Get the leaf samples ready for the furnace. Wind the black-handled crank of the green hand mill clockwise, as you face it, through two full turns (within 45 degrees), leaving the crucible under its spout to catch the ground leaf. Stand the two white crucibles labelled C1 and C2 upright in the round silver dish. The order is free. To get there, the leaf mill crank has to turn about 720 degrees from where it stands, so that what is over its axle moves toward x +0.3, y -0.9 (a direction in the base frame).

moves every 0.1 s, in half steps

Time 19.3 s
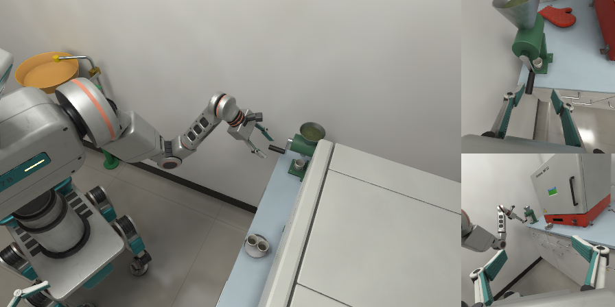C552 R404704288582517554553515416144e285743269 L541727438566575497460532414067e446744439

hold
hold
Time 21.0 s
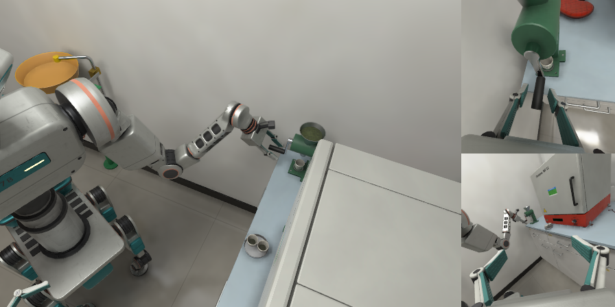C552 R404704288582517554552515416144e285743269 L554740443566575501462534414050e448745427

L500500500500500500465
L500500500
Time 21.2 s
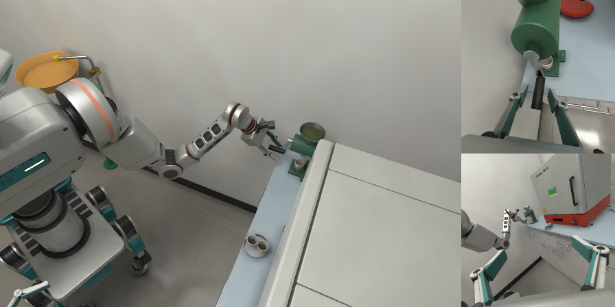C552 R404704288582517554552515416144e285743269 L554740443566575501462534414047e448745427

hold
hold
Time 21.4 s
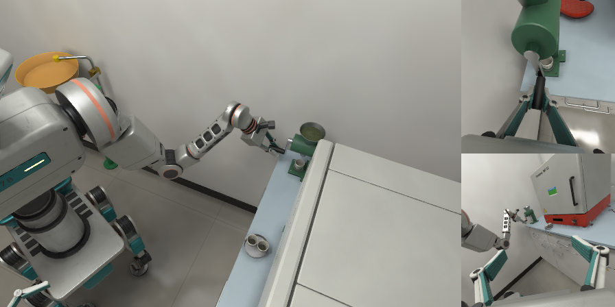C552 R404704288582517554552515416144e285743269 L554740443566575501462534414019e448745427

hold
hold
L500500500500500500495
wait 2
L506500512
L512498524
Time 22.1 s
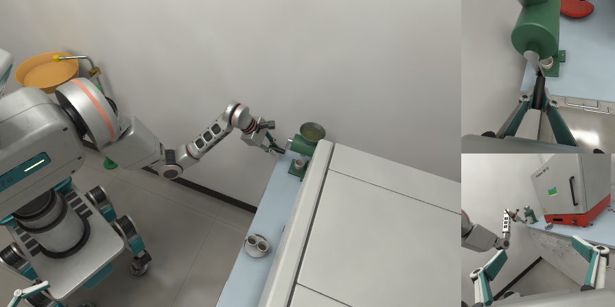C552 R404704288582517554553515416144e285743269 L554740443566575501462534414019e448745427

L520490546
L528476562e536476520
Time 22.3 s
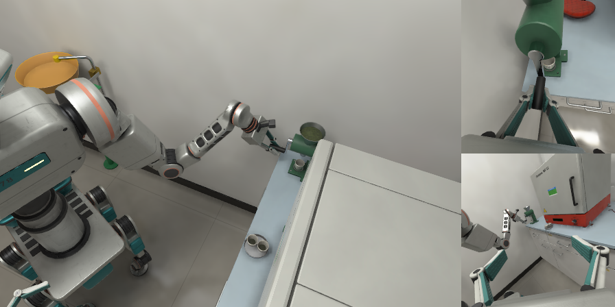C552 R404704288582517554553515416144e285743269 L555740446566576500462534414019e449745428

L534452574e554462522
L534426576e566448532
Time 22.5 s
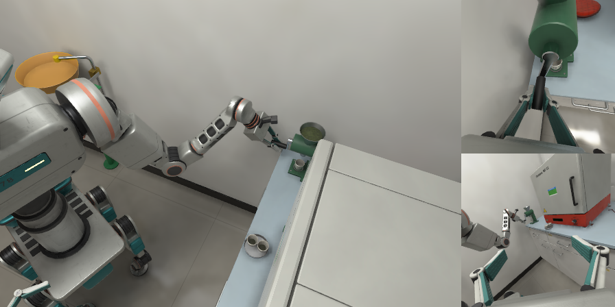C552 R404704288582517554552515416144e285743269 L556740449565576501461534414020e452743430

L528402564e572440526
L522386548e568438536
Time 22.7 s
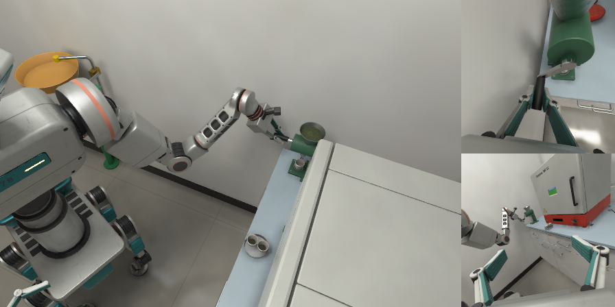C552 R404704288582517554552515416144e285743269 L559735455565576501461534414020e457738432

L510374522
L500372498
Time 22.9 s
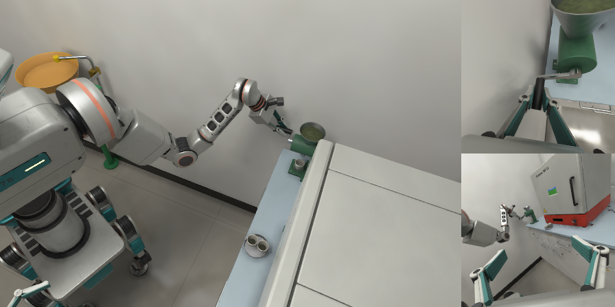C552 R404704288582517554552515416144e285743269 L561724459565576501462534414020e462734435

L488376470
L476388444
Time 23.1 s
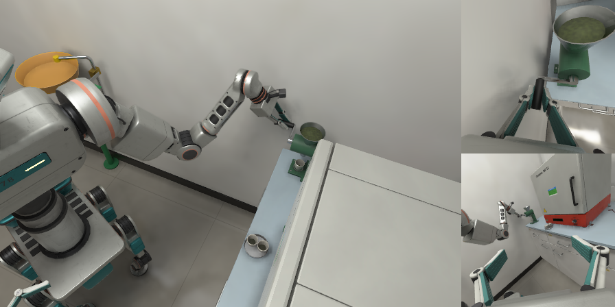C552 R404704288582517554553515416144e285743269 L560715459565576502462534414020e466729440

L466408420498502496505
L458432400498504498504
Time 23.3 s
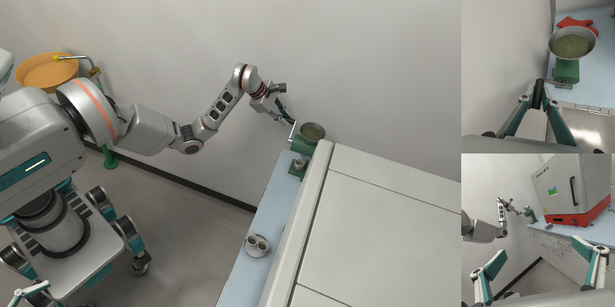C552 R404704288582517554553515416144e285743269 L558706455566575504464536414020e467726444

L452468386
L450502378
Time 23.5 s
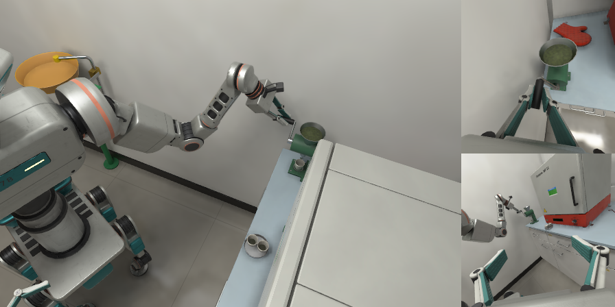C552 R404704288582517554553515416144e285743270 L555700448568573504465538414020e467725446

L452538384
L458568396
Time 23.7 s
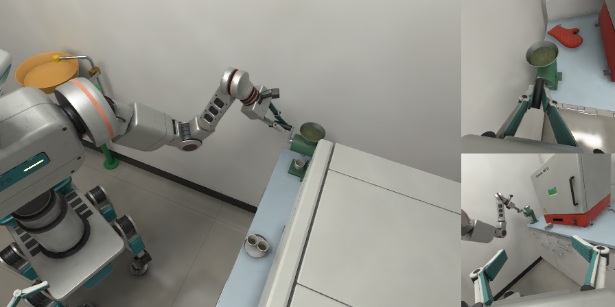C552 R404704288582517554553515416144e285743270 L551701439568573503464537414020e466726446

L468592416
L478608438
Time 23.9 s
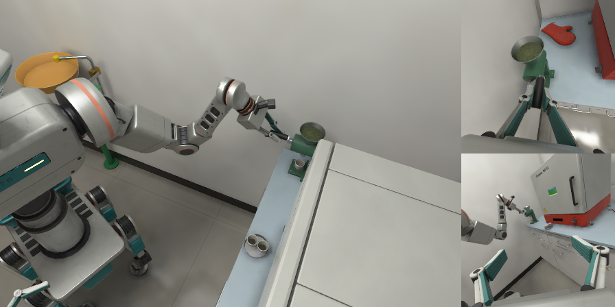C552 R404704288582517555553515416144e285743269 L548706432567574502463536414020e463731443

L488620462
L498626486
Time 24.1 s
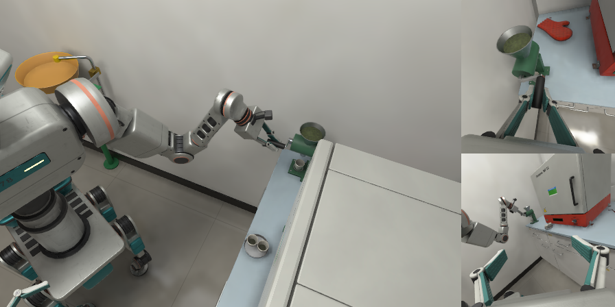C552 R404704288582517554553515416144e285743269 L546715428567574501462536414020e458737436

L510626514
L520620538
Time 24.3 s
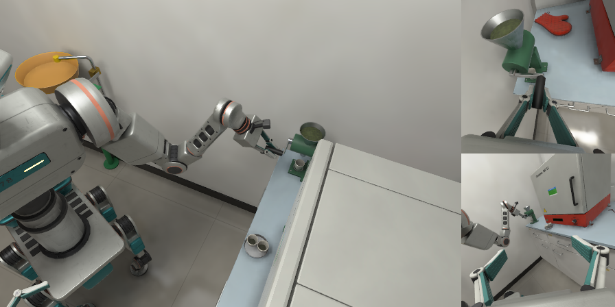C552 R404704288582517554553515416144e285743269 L546724427566575501461535415019e452743428

L530602566500498502505
L540584588
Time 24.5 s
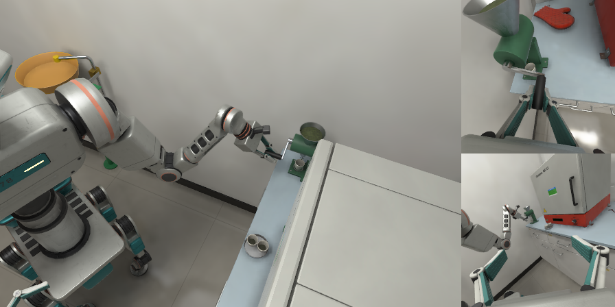C552 R404704287582517554552515416144e285743269 L548733430566575500461534414019e448746423

L546552608
L550518618
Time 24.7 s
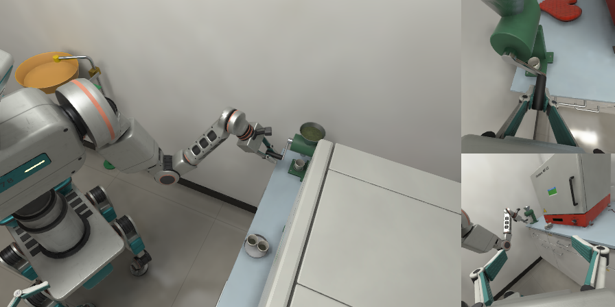C552 R404704287582517554552515416144e285743269 L551740436566576500461534414019e446747422

L550478620
L546448612e564452558
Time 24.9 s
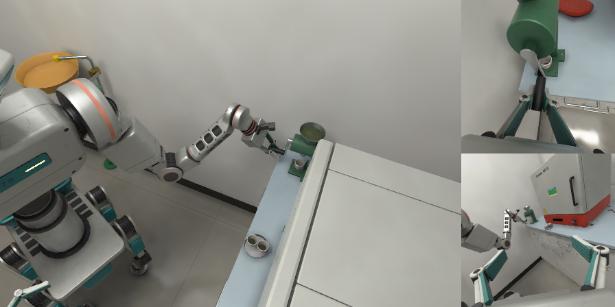C552 R404704288582517554553515416144e285743269 L555741445565576500461534414019e449745425

L538422594e570444550
L530400576
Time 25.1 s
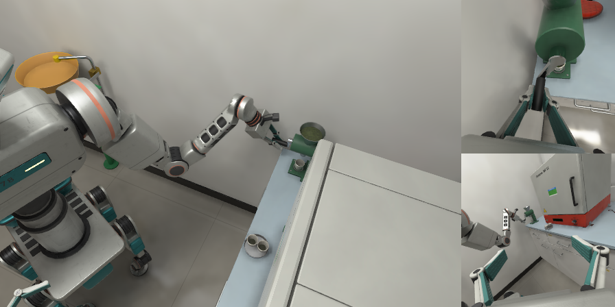C552 R404704288582517554552515416144e285743269 L558737453565576501461534414019e455741429

L520388550
L508376528
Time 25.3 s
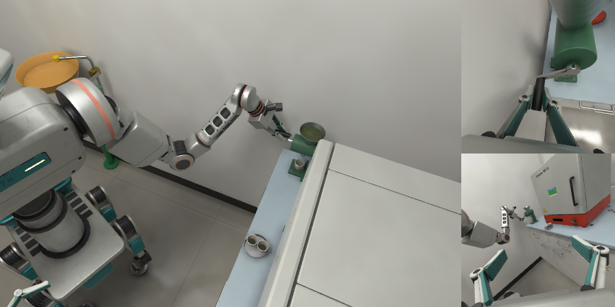C552 R404704288582517554552515416144e285743269 L560729458565576501462535414020e460736433

L498374502
L486376476
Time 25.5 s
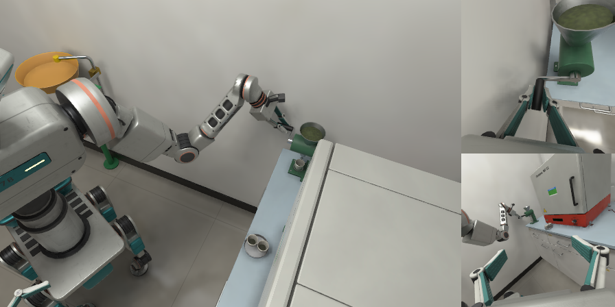C552 R405704288582517554552515416144e285743269 L561720459565576502462535414020e463731439

L476388450
L466406426
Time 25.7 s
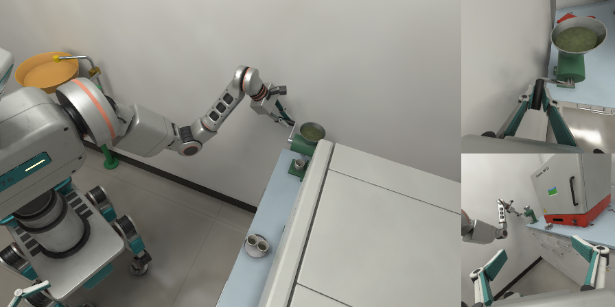C552 R405704288582517554553515416144e285743270 L560713458565576503462535414021e466727444

L458432406
L452460392
